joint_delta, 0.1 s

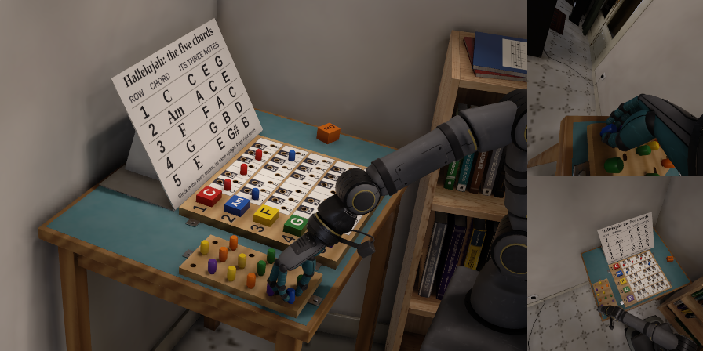R joints -1 6 38 114 2 24 -9, 400 292 39, 0 0 -100, 71 71 0, 12, tips 13 27 105, 20 52 105, 5 52 105. Torso joints 349. Base. Camera 45 1283 918, 34 -78 -52, -90 -43 7

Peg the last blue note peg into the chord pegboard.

R501498500497502505499488t501508497i499497499m500496499 B500500500
